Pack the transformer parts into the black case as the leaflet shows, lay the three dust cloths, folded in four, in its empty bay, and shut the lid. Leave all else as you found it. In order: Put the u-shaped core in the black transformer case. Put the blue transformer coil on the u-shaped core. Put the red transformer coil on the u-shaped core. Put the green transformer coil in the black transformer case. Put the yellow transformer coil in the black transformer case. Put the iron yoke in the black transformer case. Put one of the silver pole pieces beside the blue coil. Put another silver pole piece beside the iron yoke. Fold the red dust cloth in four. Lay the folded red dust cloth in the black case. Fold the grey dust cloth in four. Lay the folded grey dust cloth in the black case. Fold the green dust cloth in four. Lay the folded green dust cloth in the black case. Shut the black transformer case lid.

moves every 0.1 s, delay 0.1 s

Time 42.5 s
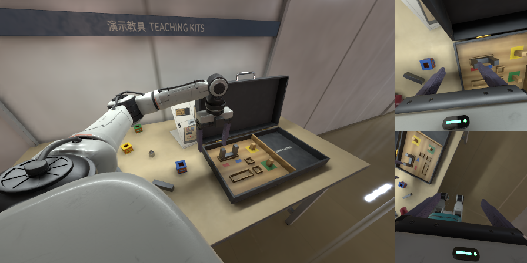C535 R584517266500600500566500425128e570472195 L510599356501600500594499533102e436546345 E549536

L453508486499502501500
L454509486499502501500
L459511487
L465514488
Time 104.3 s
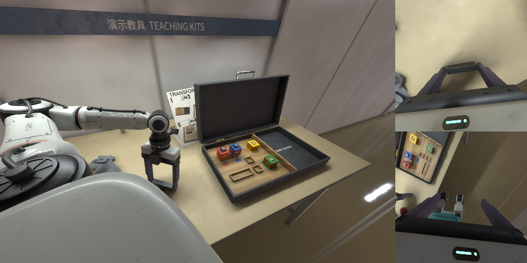C535 R584516266500600500566500425128e570472196 L464619325493598480595500470088e397540321 E549536

L500500500500500500490
L500500500500500500490
L500500500500500500490
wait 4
L500490501
L500480502
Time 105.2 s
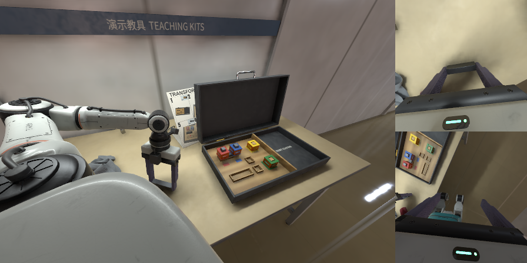C535 R584516266500600500566500425128e570472196 L464618325493598480595500470088e397540320 E549536

L503471502500499500500
L508466503500496500500
L519470505500493500500
L530477506499491500500
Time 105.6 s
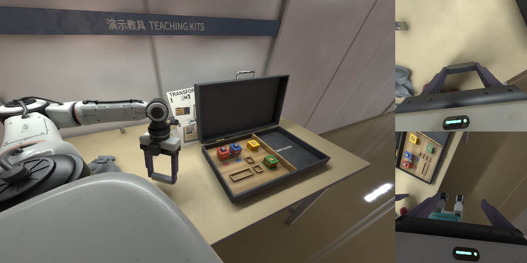C535 R584516266500600500566500425128e570472196 L467606327495598480597500474088e399540323 E549536

L536484507499491500500
L538489507500491500500
L539492507500490500500
L540495507500490500500e532494520
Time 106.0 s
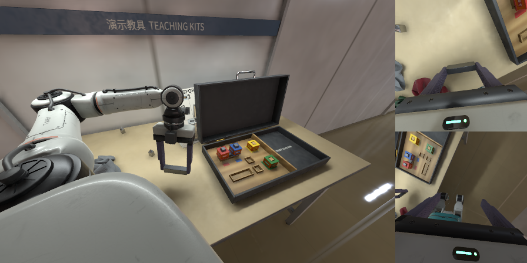C535 R584516266500600500566500425128e570472196 L483599330497598478599501488088e413539335 E549536

L540498506501490499500e532492517
L540499505501490499500e532494516
L540499503500490499500e533496514
L540499502500490499500e533495512
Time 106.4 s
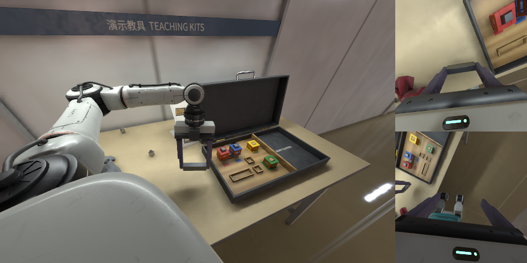C535 R584516266500600500566500425128e570472196 L501599332500598478600501504088e428537342 E549536

L540498503501489499500
L540499502500489500500
L541499502500490500500
L540500503500490499500
